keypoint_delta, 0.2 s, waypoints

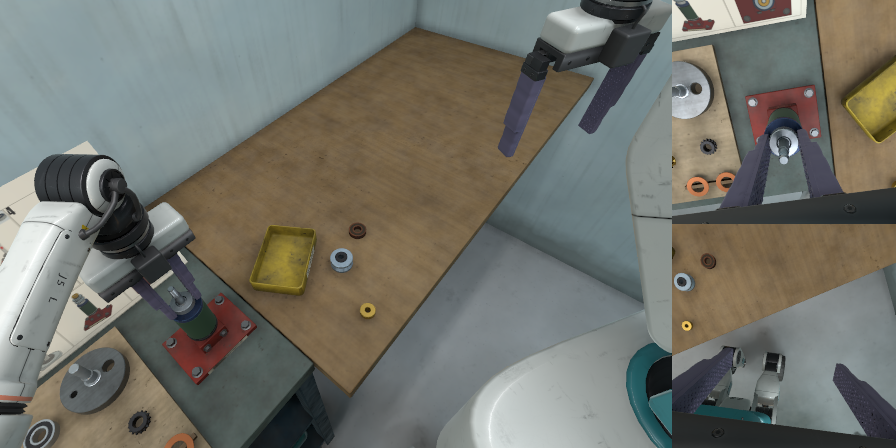R 290 342 428, 0 100 0, 95 0 31, 128. L -275 508 264, 0 100 0, 67 0 74, 35. Base. Camera 658, -4 78 63, 100 6 0

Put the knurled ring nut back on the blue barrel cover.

R500500500 L500502500507500508493500492 B500500500
